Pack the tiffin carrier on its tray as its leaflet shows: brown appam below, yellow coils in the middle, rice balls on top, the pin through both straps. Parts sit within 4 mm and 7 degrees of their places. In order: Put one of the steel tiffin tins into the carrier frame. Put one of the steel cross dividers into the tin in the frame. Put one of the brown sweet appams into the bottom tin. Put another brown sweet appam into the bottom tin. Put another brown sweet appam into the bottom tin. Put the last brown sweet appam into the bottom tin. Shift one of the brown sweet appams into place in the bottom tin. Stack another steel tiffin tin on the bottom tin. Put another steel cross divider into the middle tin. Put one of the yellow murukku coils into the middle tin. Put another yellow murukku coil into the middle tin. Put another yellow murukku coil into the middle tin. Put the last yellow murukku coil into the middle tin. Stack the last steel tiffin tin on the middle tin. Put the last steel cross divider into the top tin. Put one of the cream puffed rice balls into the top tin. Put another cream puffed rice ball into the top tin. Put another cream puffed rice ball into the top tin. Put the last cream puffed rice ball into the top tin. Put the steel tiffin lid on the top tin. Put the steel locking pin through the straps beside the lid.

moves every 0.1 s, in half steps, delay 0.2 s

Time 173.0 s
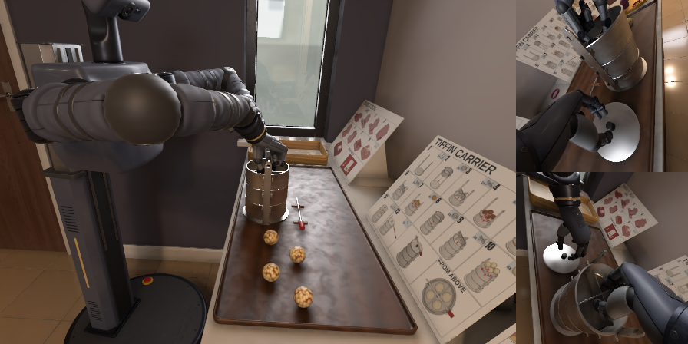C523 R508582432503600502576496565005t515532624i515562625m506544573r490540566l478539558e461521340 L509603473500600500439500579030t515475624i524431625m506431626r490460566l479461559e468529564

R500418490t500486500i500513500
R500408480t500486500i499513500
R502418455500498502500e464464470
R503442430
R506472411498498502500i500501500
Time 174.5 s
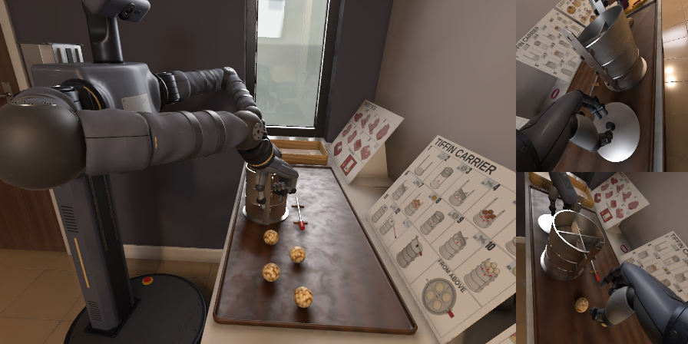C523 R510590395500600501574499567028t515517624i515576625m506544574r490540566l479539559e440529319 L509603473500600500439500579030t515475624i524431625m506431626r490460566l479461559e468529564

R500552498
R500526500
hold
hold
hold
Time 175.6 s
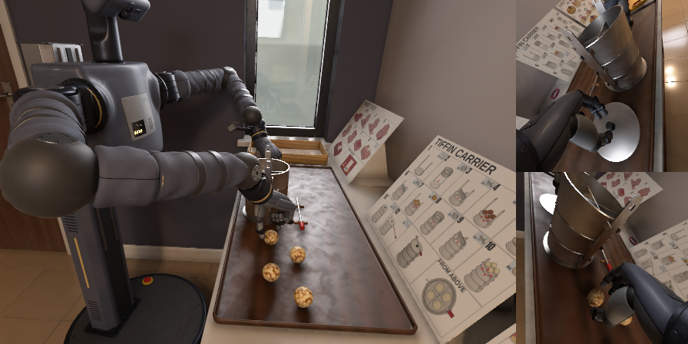C523 R510606395501600500574499567028t515517624i515576625m506544574r490540566l479539559e442537320 L509603473500600500439500579030t515475624i524431625m506431626r490460566l479461559e468529564

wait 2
Rt500504500i500496500
Rt500505500i500495500
Ri500495500
Rt500504500i500495500
Rt500500501i500498500
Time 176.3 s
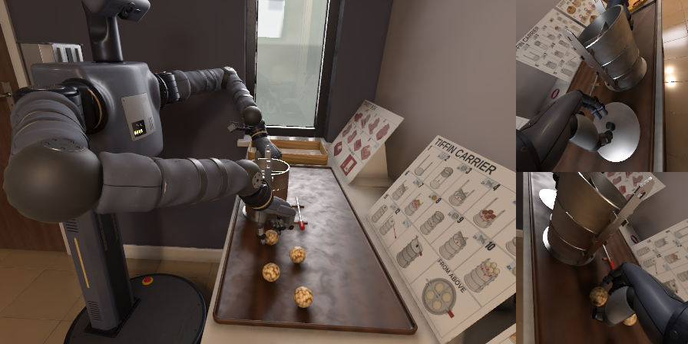C523 R511608395501600500574499567022t515521624i515572625m506544574r490540566l479539559e442538320 L509603473500600500439500579030t515475624i524431625m506431626r490460566l479461559e468529564

Rt500503499i500496499m500500499r500500499
Rt501505499i501495499m500500497r500500497l500500498
Rt501507499i501494499
Rm500500497r500500497l501500497
Rt500506499i500494499m500500497r500500497
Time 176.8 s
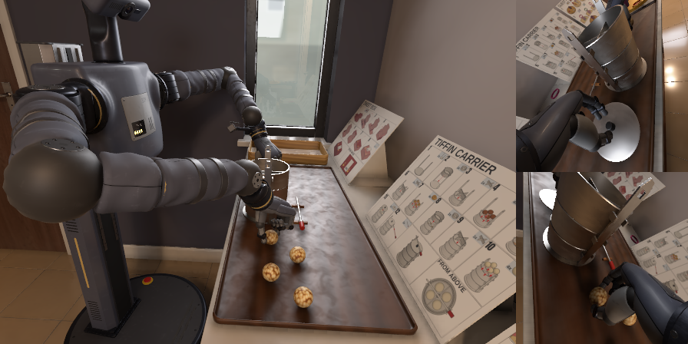C523 R511608395501600500574499567020t515522624i516570625m506544571r490540563l478539558e442538320 L509603473500600500439500579030t515475624i524431625m506431626r490460566l479461559e468529564

Rm500500497l501501498
R498498500m500500497r500501498l500501498
R500484500
R500466500
R500440500m500500499r500501499l500500499e497468494
R500418502e493456495
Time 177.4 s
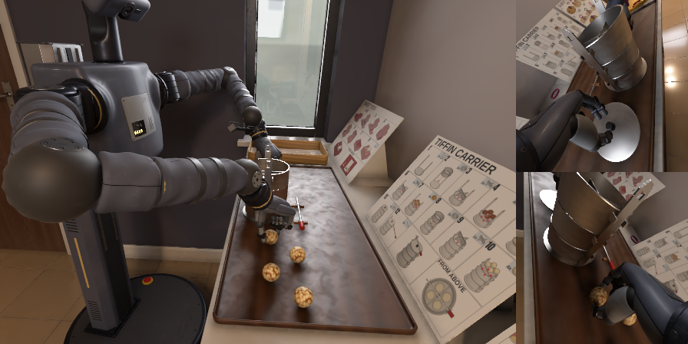C523 R511606395501600500574499567020t515522624i515570625m506544567r490541560l479540554e441537320 L509603473500600500439500579030t515475624i524431625m506431626r490460566l479461559e468529564

R501402506t500505499r500501499e496454499
R500396510t500504499i500495499m500500501e496454501
R501394516l501500501
R502394522r500500501
R504398534m500500501
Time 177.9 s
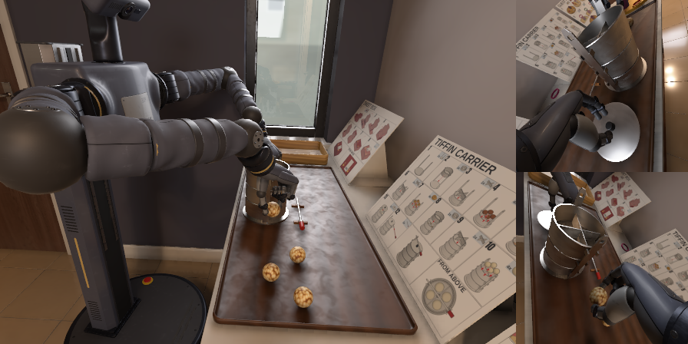C523 R511583396501600500574499567020t515522624i515570625m506544567r490542559l478540554e440525320 L509604473500600500439500579030t515475624i524431625m506431626r490460566l479461559e468529564

R507406548
R509424570e543452545
R512444585e551454555
R512478595e557468562
R512512593e554486561
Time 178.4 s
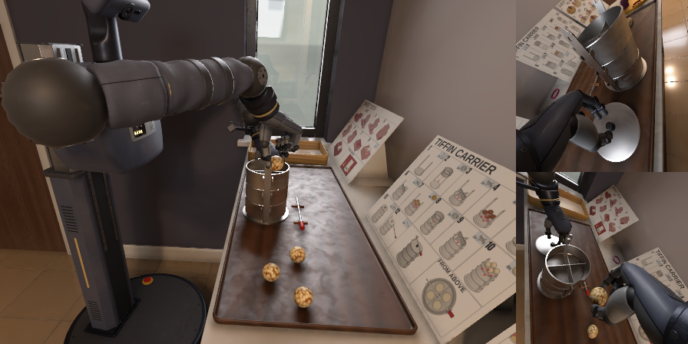C523 R512558409501600500574499567020t515522624i514570625m506544568r490542560l479540555e449513329 L509603473500600500439500579030t515475624i524431625m506431626r490460566l479461559e468529564

R508552564e540508541
R504580530
R500578508
R500560500
R500540500
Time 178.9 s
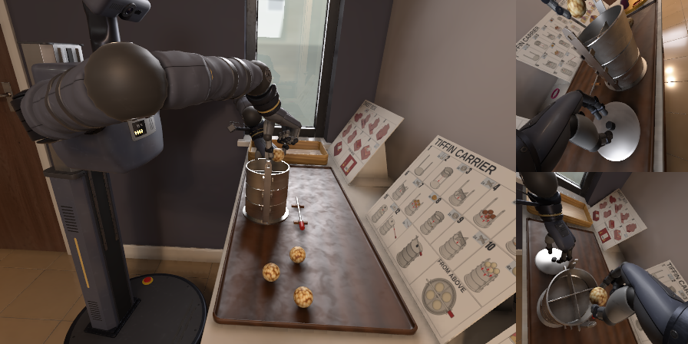C523 R515569426500600500574500567020t515522624i514570625m506544568r490542560l479540555e459516338 L509603474500600500439500579030t515475624i524431625m506431626r490460566l479461559e468529564

R498526500
R498512500
hold
hold
hold
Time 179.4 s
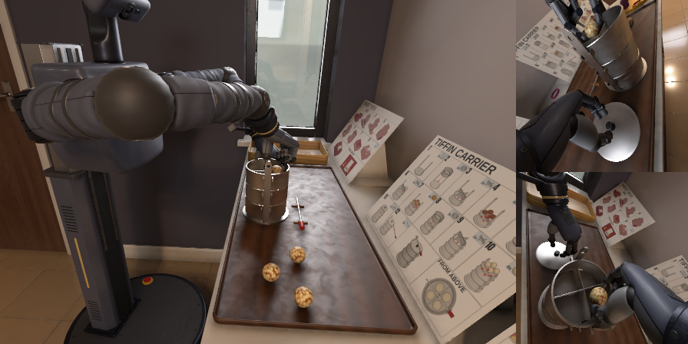C523 R514577426501600500574499567020t515522624i514570625m506544568r490542560l479540555e460519338 L509603474500600500439500579030t515475624i524431625m506431626r490460566l479461559e468529564

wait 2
Rt500504500i501497500
Rt500501500i500499500
Rt500499500i500501500
Rt500498500i500502500
Rt500497500i500502500
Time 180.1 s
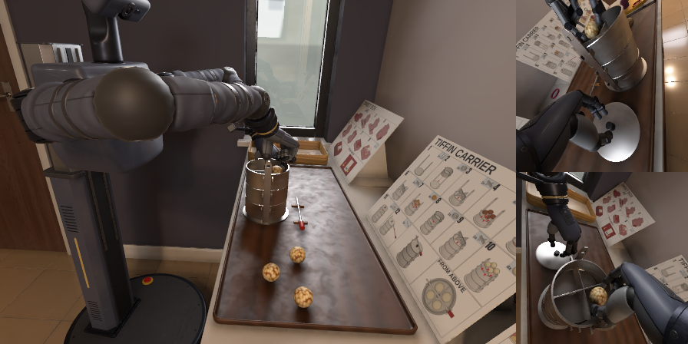C523 R514576426501600500574499567021t515521624i515571625m506544568r490542560l479540555e460519338 L509603473500600500439500579030t515475624i524431625m506431626r490460566l479461559e468529564

hold
Rt500499500i500502500m500500503r500500502l500500502
Rm500500504r500498503l500499503
Rm500500504r500498503
Rr500499503l500499502
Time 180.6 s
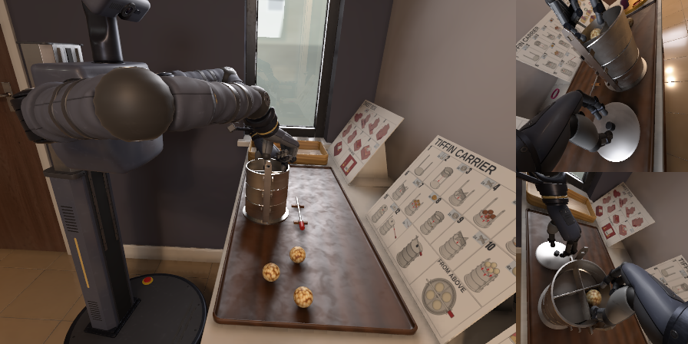C523 R514576426501600500574499567025t515519624i515574626m506544570r490541562l479540556e460519338 L509603473500600500439500579030t515475624i524431625m506431626r490460566l479461559e468529564

Rm500500502l500500502
Rm500500502r500500502
hold
hold
hold
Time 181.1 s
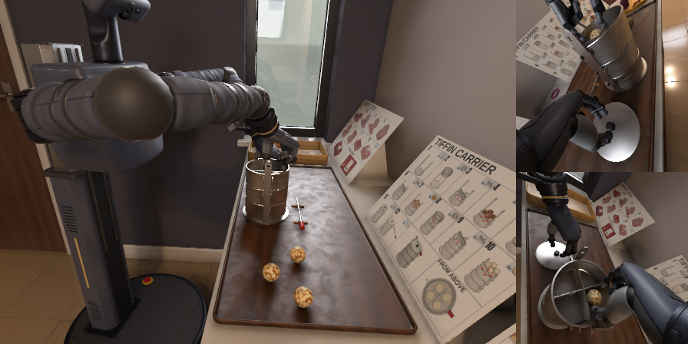C523 R514576426501600500574499567025t515519624i515575626m506544574r490540566l478539559e460519338 L509603473500600500439500579030t515475624i524431625m506431626r490460566l479461559e468529564

R500468500
R502436498t500499500i500501500e492466501
R504414487e485460495
R505414471502500502500e477470484
R513442439505500505500e469496467
R522480410507500507500e463518454
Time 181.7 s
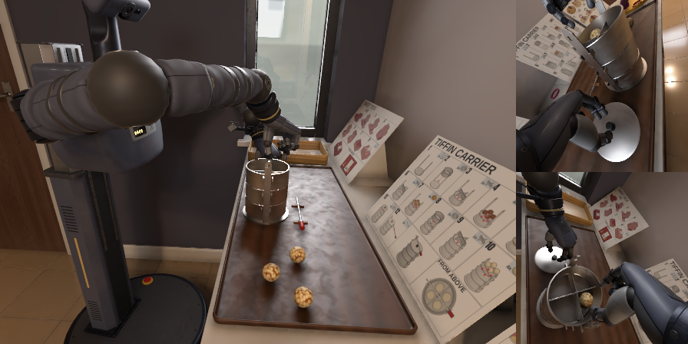C523 R515563424501600501574499567026t515518624i515576626m506544574r490540566l478539559e456513336 L509603474500600500439500579030t515475624i524431625m506431626r490460566l479461559e468529564

R523510396507500507500
R523524396507500507500
R520540403505500507500
R520552411505500505500
R519564419505500505500
